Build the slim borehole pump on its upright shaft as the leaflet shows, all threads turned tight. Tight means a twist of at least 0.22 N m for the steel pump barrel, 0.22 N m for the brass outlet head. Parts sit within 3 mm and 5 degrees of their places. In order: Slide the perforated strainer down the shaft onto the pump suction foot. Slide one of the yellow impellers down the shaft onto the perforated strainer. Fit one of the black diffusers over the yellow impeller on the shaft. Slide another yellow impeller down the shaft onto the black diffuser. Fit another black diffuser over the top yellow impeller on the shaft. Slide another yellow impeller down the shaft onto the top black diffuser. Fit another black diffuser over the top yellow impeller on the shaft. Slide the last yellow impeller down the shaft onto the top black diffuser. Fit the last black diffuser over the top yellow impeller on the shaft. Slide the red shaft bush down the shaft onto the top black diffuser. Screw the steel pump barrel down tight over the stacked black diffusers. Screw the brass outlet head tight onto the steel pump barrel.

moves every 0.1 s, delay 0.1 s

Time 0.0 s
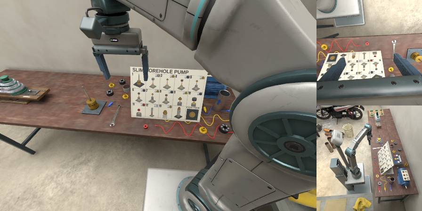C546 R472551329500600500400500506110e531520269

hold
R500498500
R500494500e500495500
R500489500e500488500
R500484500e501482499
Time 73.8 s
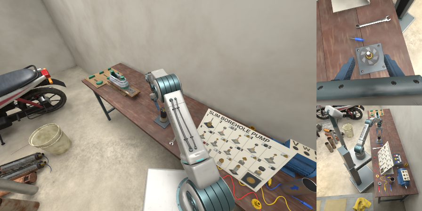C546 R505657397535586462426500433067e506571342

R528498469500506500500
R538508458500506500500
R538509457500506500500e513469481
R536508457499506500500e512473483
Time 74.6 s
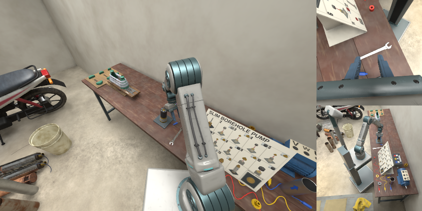C546 R531659367528586457416500446038e516549330

R537505458500507500500
R537505457500507500500
R537506457499506500500
R537506458499506500500
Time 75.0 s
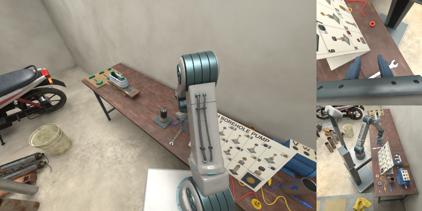C546 R547662350523586455411500455038e524542324

R537506458500507500500
R537506457500507500500
R536506458500507500500
R536507458500506500500
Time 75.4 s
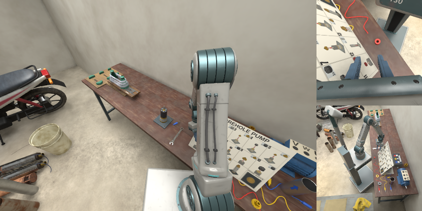C546 R562665332518586452407500464038e531538320

R537507458500506500500
R537507458500507500500
R537507458500507499500
R536507458500506499500
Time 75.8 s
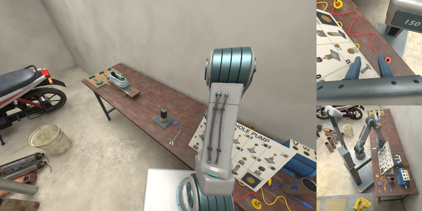C546 R578668315513586451404500473038e541537319

R536507458499506500500
R537507458499507500500
R538507458500507500500
R537507459500506500500
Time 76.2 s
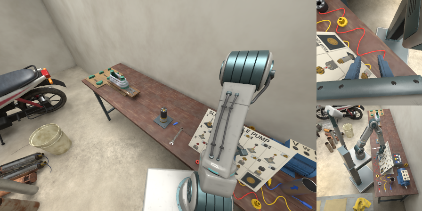C546 R593671297509586449402499482038e552539319

R536507458500506499500
R536507459500506499500
R537507459500506500500
R537507459500506500500
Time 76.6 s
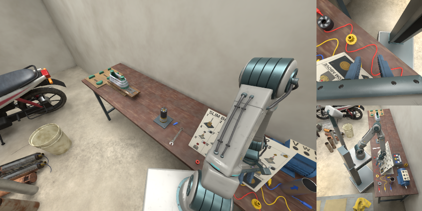C546 R608674280504586449400500491038e568543317

R536508460500506499500
R531510465500505499500
R525513471500504500500
R515516482500503500500
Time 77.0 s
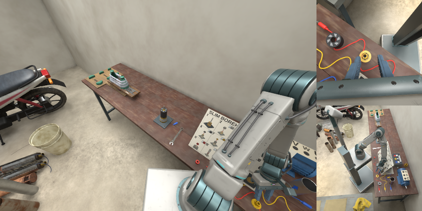C546 R622678264500586449400500499038e584548312

R507517492
R502511499
hold
hold
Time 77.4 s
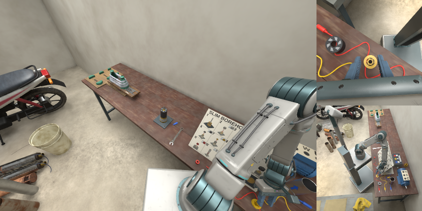C546 R625683261499586449400500501038e592554311

hold
hold
R499512500
R499523500
R499526500
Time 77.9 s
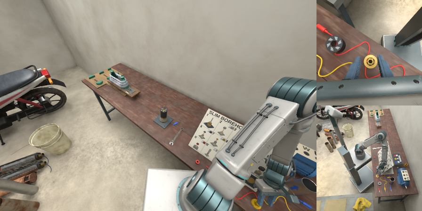C546 R625686261499586449400500501038e595558313

R500520501
R500514500
R500509500
hold
